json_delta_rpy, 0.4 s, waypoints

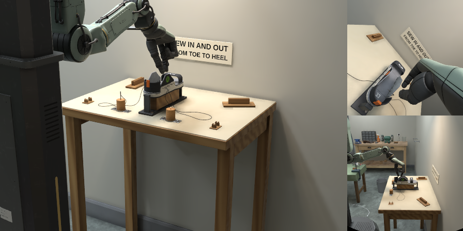R 545 8 962, 3 -24 -97, 99 12 1, 0, tips 19 42 149, 21 70 150, 8 52 90, -13 48 80. Base. Camera -889 -977 1380, 79 52 -33, 55 -83 1

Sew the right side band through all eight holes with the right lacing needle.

{"arm": {"position": {"x": -4.4, "y": 22.6, "z": -10.1}, "rotation": {"roll": -2.3, "pitch": -0.8, "yaw": 0.7}, "thumb": {"thumb_x": 0.0, "thumb_y": 1.0, "thumb_z": 0.0}, "index": {"index_x": -0.1, "index_y": -0.5, "index_z": -0.1}, "middle": {"middle_x": -0.4, "middle_y": 0.1, "middle_z": 0.1}, "ring": {"ring_x": 0.0, "ring_y": 0.0, "ring_z": 0.1}}}
